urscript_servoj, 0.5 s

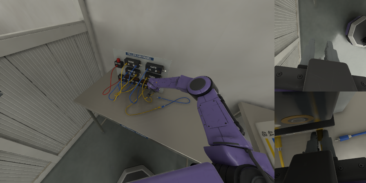R joints 101 21 38 63 72 55 -107, 698 -296 70, 42 -32 -85, -60 -80 0, 13. L joints 135 62 53 51 -22 -120 -17, 531 568 383, 20 -20 -96, -71 -71 0, 25. Torso joints 824. Base. Head -11 46. Camera 125 -13 691, 68 -14 -72, -19 -98 0
servoj([1.7677, 0.3700, 0.6711, 1.1079, 1.2619, 0.9620, -1.8682]) # right
rq_move(220) # right
servoj([2.3584, 1.0814, 0.9227, 0.8903, -0.3871, -2.0975, -0.3002]) # left
rq_move(188) # left
set_torso([0.824])
set_base([0.000, 0.000, 0.0000])
set_head([-0.1938, 0.8011])

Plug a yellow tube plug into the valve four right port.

servoj([1.7817, 0.3720, 0.6562, 1.1389, 1.2236, 0.9517, -1.8133]) # right
rq_move(255) # right
servoj([2.3562, 1.0782, 0.9227, 0.8886, -0.3864, -2.0966, -0.3000]) # left
set_base([0.000, 0.000, -0.0003])
set_head([-0.1928, 0.8012])
